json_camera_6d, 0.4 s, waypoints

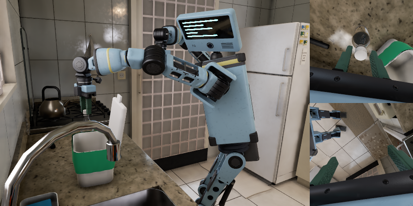R 32 -191 1304, -2 97 23, -100 -1 -5, 110. L -313 35 1000, -2 97 23, 71 17 -68, 39. Camera 1388, 2 -97 -23
{"right": {"position": [0.032, -0.191, 1.304], "rotation": [0.044, 0.226, -0.973, -0.999, -0.006, -0.047], "gripper": 0.110}, "left": {"position": [-0.313, 0.035, 1.000], "rotation": [0.703, -0.147, 0.696, 0.711, 0.175, -0.681], "gripper": 0.039}}

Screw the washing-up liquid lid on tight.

{"right": {"position": [0.033, -0.192, 1.303], "rotation": [0.044, 0.227, -0.973, -0.999, -0.006, -0.047], "gripper": 0.110}, "left": {"position": [-0.314, 0.036, 0.999], "rotation": [-0.047, -0.225, 0.973, 0.999, 0.010, 0.051], "gripper": 0.039}}
